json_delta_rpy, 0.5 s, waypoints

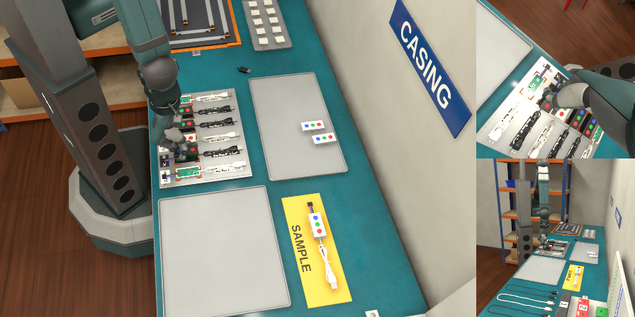R 2 -433 43, 47 -37 -80, -62 50 -60, 0, tips 43 59 112, 21 42 63, 5 46 118. Base. Camera -311 -946 846, 38 42 -82, 73 -69 -1

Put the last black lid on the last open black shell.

{"arm": {"position": {"x": 0.0, "y": 1.3, "z": -7.6}, "rotation": {"roll": -0.1, "pitch": 0.0, "yaw": -0.1}, "thumb": {"thumb_x": -3.1, "thumb_y": 0.4, "thumb_z": 0.4}, "index": {"index_x": 0.0, "index_y": -0.2, "index_z": 0.9}, "middle": {"middle_x": 0.1, "middle_y": 0.8, "middle_z": 0.1}}, "base": {"forward": 0.2, "left": 0.0, "turn_left": 0.0}}
